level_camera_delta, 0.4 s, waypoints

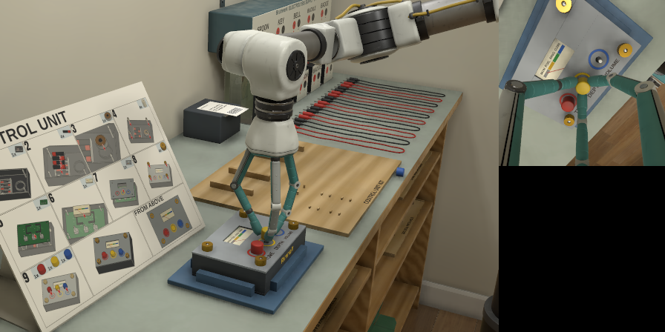R 54 538 1045, 0 100 0, 94 0 -35, 15, tips 0 -13 198, 13 8 199, -12 8 199. Base. Camera 616, 2 37 93, 100 -5 0

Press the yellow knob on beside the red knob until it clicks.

R500506500500500500485t500509497i485492494m514494495 B500500500
